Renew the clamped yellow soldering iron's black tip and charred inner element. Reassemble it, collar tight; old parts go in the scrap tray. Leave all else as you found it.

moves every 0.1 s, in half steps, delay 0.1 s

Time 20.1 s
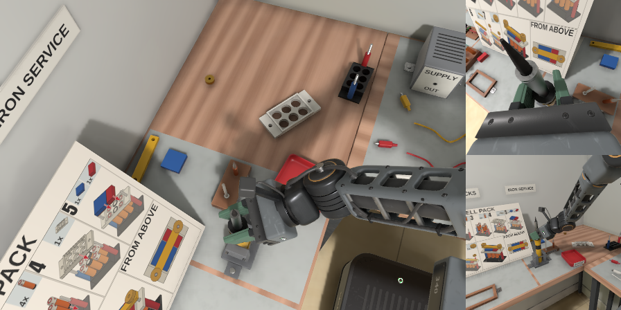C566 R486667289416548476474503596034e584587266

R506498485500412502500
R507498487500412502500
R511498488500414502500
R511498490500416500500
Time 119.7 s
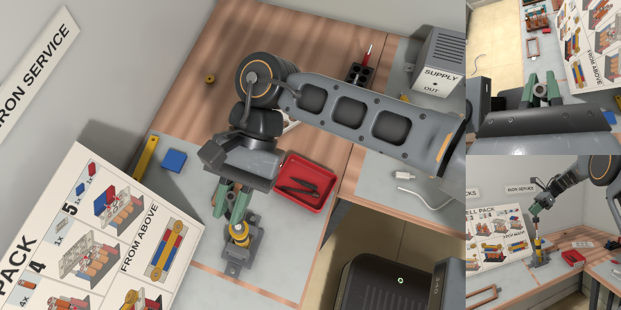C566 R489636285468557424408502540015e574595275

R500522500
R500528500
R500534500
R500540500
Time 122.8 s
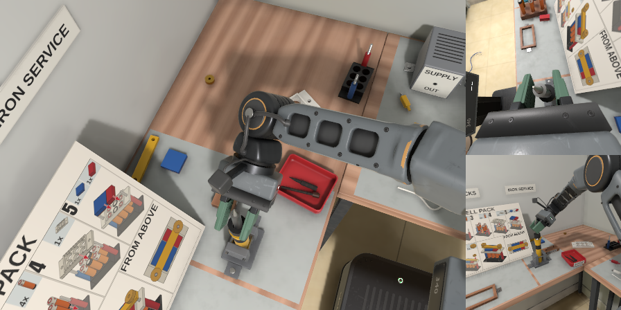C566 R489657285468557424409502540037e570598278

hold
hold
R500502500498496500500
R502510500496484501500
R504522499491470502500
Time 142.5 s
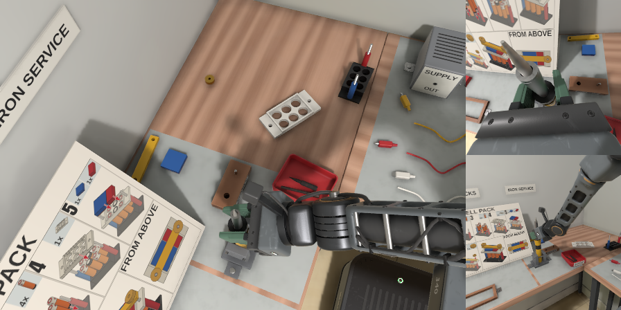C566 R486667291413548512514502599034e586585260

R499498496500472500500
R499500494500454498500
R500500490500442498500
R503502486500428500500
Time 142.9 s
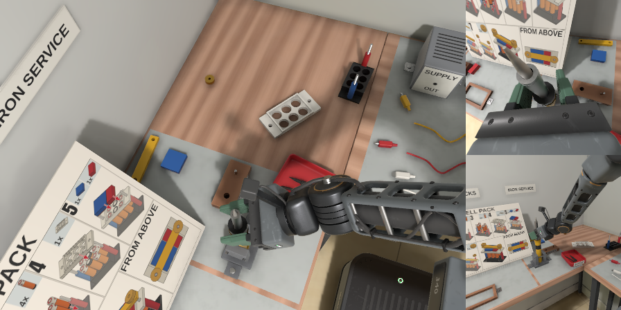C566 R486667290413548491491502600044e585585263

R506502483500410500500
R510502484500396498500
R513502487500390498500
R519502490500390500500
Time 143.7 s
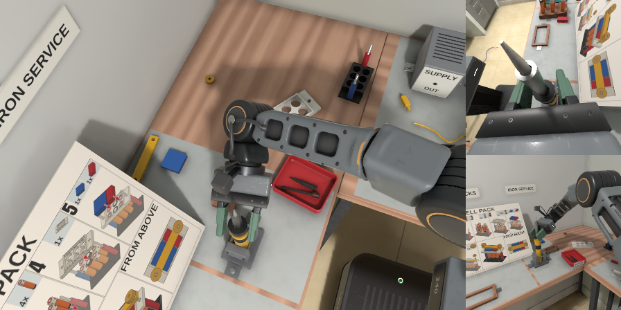C566 R490666285490547412401503513044e562609284

R505498497500476502500
R502498499500488502500
R500500500
hold
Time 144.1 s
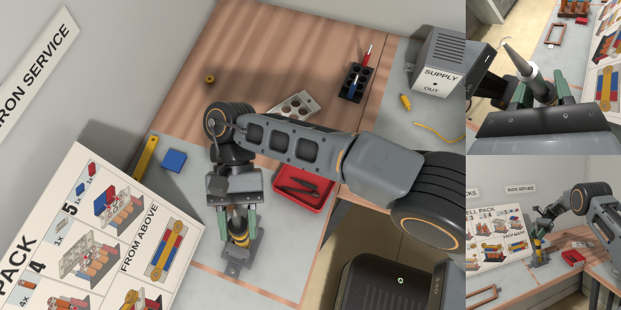C566 R491666285504546411400502496035e556616285

hold
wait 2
R498500500500514500500
R496500499500528500500
R492500500500548500500
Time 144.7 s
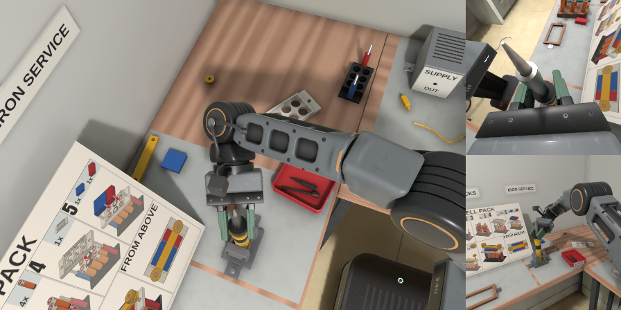C566 R491666285501546411400502499034e557616285

R489502502500564500500
R487502503500580500500
R487500505500588500500
R486500509500590500500
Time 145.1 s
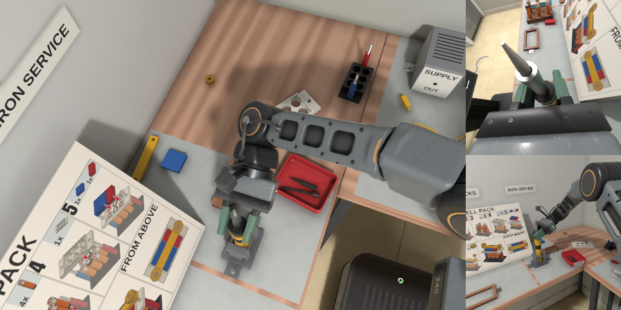C566 R488666285464546419409502542034e567603282

R488500509500590500500
R489500512500590500500
R491500514500590500500
R492500515500582500500
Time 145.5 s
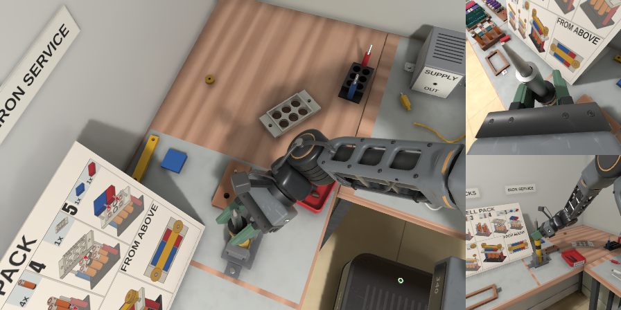C566 R486667288423547458453503588034e580590271

R495500513500572500500
R498502510500556500500
R498502508500540500510
R499502504500524500500
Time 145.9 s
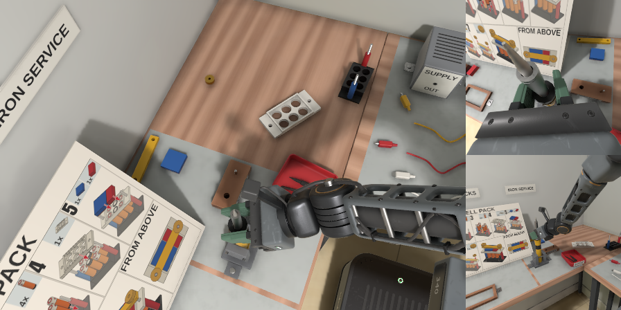C566 R486667290412548502503502600034e586585262

R500502502500512500500
R498502500500494500500
R499500496500474500500
R497498493500454500500
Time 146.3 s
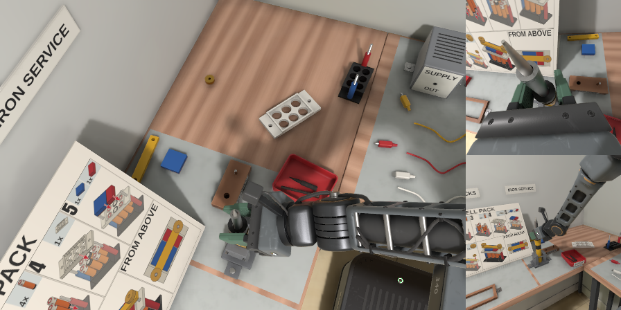C566 R486667291413548510512502599043e586585260

R500498490500442500500
R501500488500432500500
R504500484500414500500
R510502484500396500500
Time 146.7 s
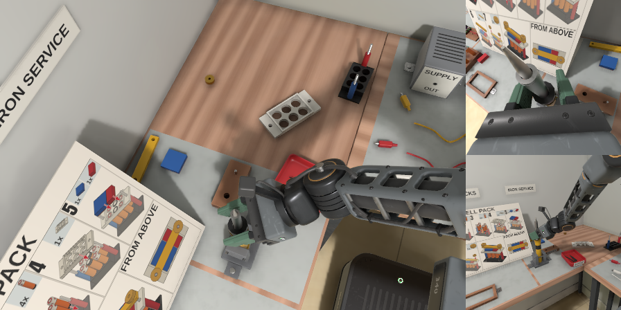C566 R486666289415547476474502596044e583587267

R516504485500388498500
R519502488500388500500
R518500492500396500500
R515500495500410500500
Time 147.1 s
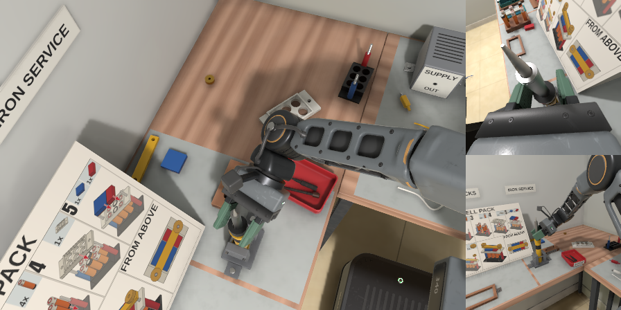C566 R488666286456547423414503551044e569600280

R511500496500430500500
R507500497498454501484
R504500499498474501500
R502500499500490500500
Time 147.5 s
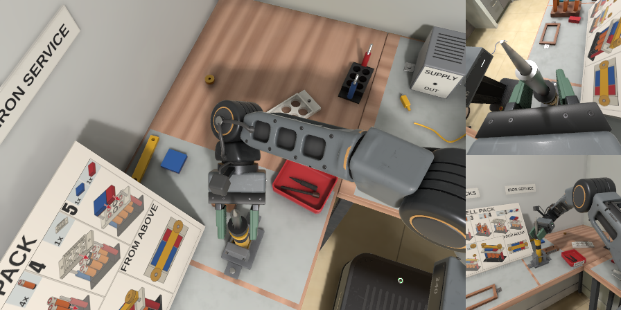C566 R491666285499546411400502502044e558615285

R499500498500510500500
R494500499500528500500
R494500501500550500500
R489500502500566500500
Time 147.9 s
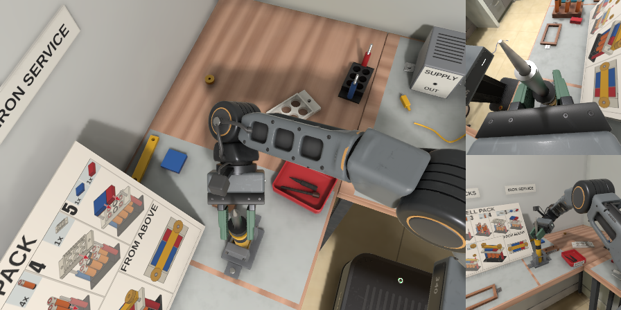C566 R490666285496546411400502506034e559614285

R487500503500580500500
R487500505500588500500
R486500509500592500500
R487500511500592500500
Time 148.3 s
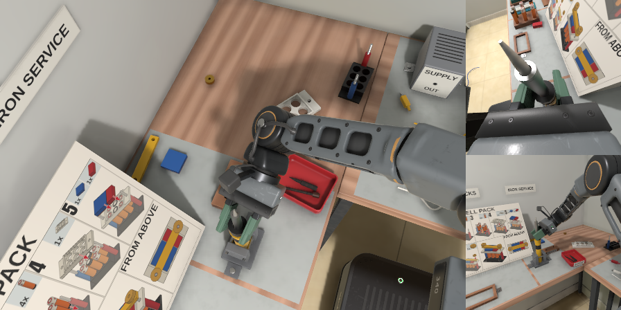C566 R488666286451546426418503557034e570599279

R489500512502592500500
R491500514502590500500
R495500513500582500500
R497500514500572498500
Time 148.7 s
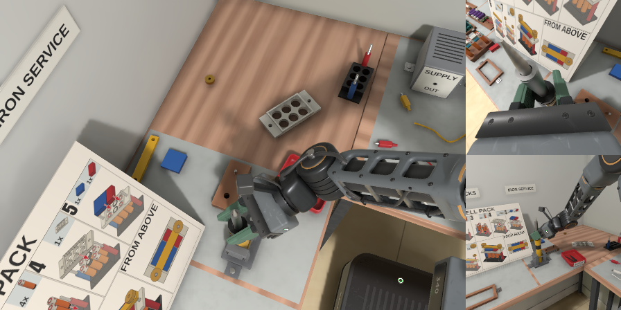C566 R486667288416547472469503595034e582588268

R498500510500556498500
R500500508500540498510
R499500504500524498500
R500500502
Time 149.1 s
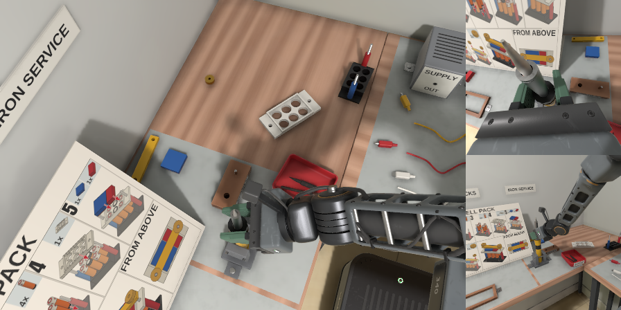C566 R486667291412548508510502599034e586585261

R499500498500490500500
R499500496500472500500
R501500494500454500500
R502500490500442498500
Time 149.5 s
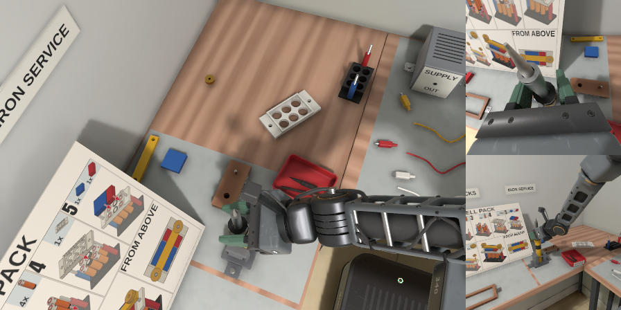C566 R486667290412548504505502600044e586585261

R503502486500430498500
R506502483500410500500
R510502484500396500500
R515502487500388498500
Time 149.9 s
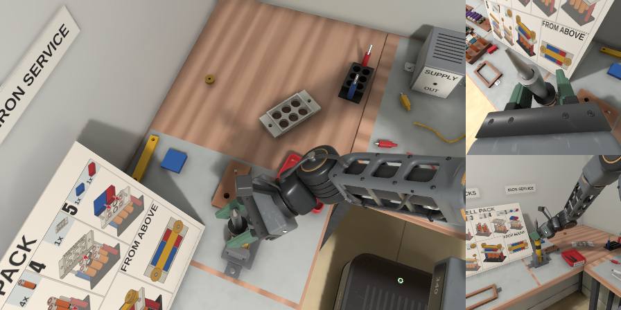C566 R486666287421547460456502590044e580589270

R517502490500390498500
R518502492500398500500
R515500495500412500500
R511500496498434500500
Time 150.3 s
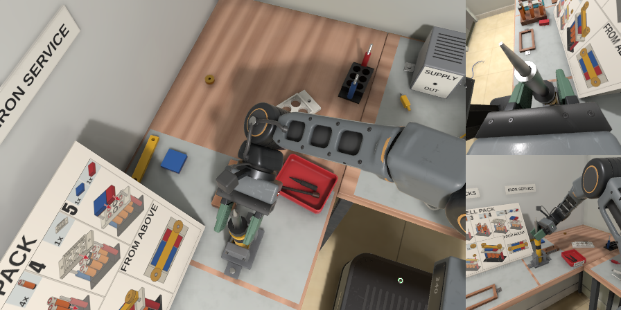C566 R489666285471547416406503534044e565605283

R507500497498454500484
R505500497500474502500
R502498499500488502500
hold
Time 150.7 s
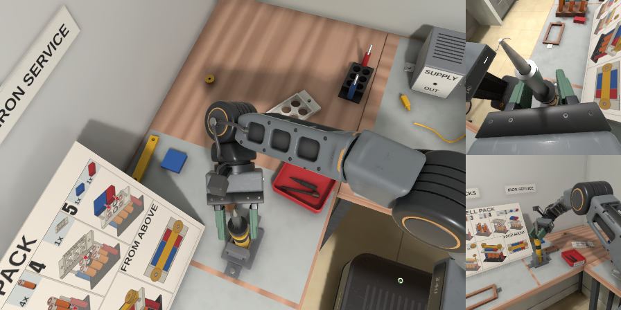C566 R491666285503546411400502498044e557616285

hold
hold
hold
hold
R498500500500514500500
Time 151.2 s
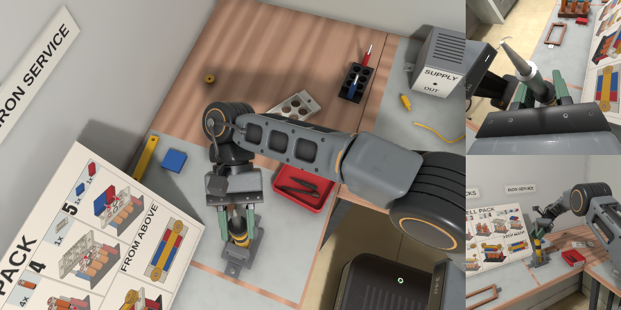C566 R491666285504546411400502496033e556617285

R496500499500530500500
R492500500500548500500
R489500502500564500500
R487500503500578500500
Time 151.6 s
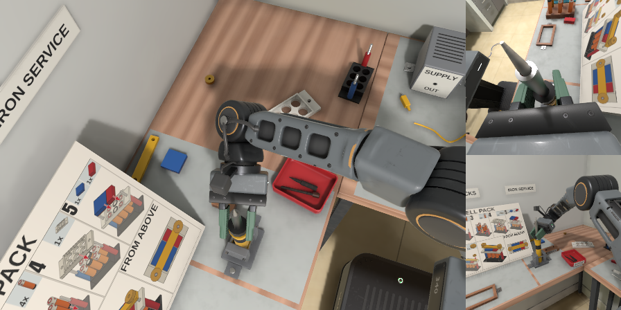C566 R490666285487546412401502516033e561610284

R487500505500586500500
R486500507500590500500
R488500509500590500500
R489500512500590500500
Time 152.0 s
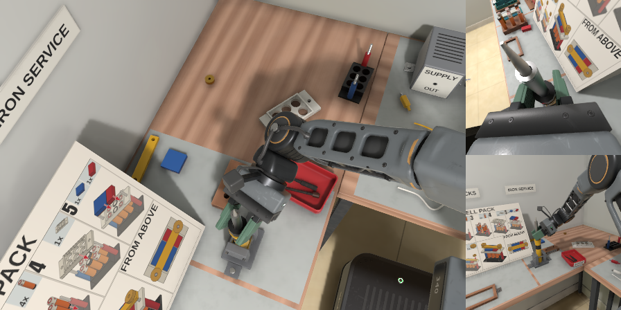C566 R487666286440547435428503569033e574595277

R491500514500590500500
R493500513500580500500
R495500513500570500500
R498500510500556500500
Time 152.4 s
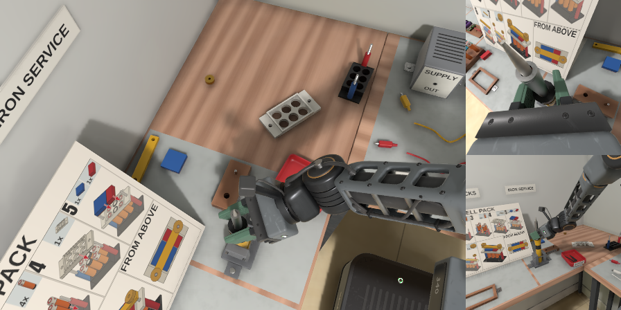C566 R486667289414547483482503598033e584587265

R498502508500542500510
R499502504500526498500
R500502502500512498500
R498500500500492500500
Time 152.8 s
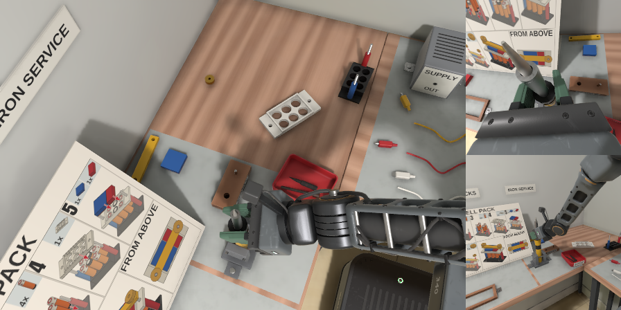C566 R486667291413548511514502599033e586584260

R497498495500472500500
R500498492500454500500
R500500490500442500500
R501500488500432500500
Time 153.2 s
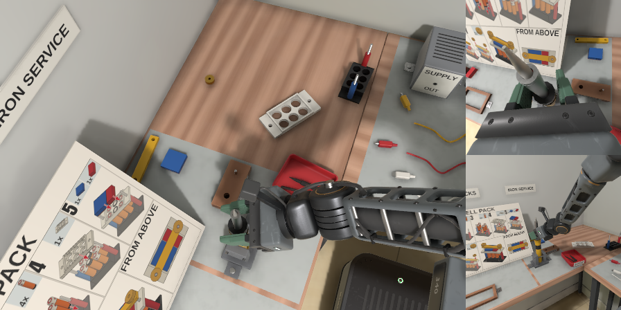C566 R486667290412548496497502600043e585585263

R504502484500414500500
R510502482500396500500
R516502485500388498500
R519502490500388498500
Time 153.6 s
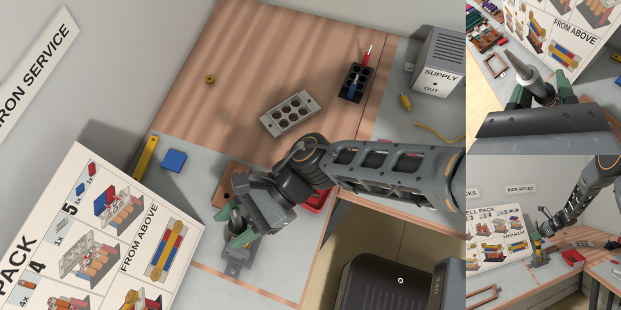C566 R486666287429547447441503581043e577592274

R518502492500396500500
R515502495500410502500
R511500496500432502500
R507498497498454500485
